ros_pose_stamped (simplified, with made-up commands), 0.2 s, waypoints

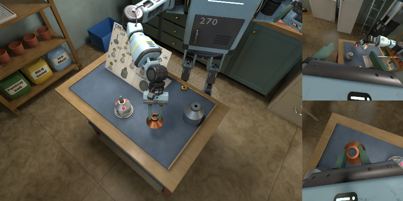R 655 -250 150, 57 7 -82, 13 -99 0, 36. L 422 184 521, 64 -66 -39, -67 -73 13, 110. Base. Camera 1064 -186 903, -55 -11 -83, -19 98 0
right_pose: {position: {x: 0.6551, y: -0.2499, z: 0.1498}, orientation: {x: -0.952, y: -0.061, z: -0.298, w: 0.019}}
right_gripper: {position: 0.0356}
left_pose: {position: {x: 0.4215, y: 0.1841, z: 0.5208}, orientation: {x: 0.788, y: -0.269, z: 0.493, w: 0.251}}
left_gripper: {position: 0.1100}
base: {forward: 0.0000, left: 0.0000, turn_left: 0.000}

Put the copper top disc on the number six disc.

right_pose: {position: {x: 0.6402, y: -0.2881, z: 0.1808}, orientation: {x: -0.954, y: -0.036, z: -0.298, w: 0.011}}
right_gripper: {position: 0.0004}
left_pose: {position: {x: 0.4215, y: 0.1843, z: 0.5208}, orientation: {x: 0.789, y: -0.269, z: 0.493, w: 0.251}}
base: {forward: -0.0002, left: -0.0001, turn_left: 0.000}
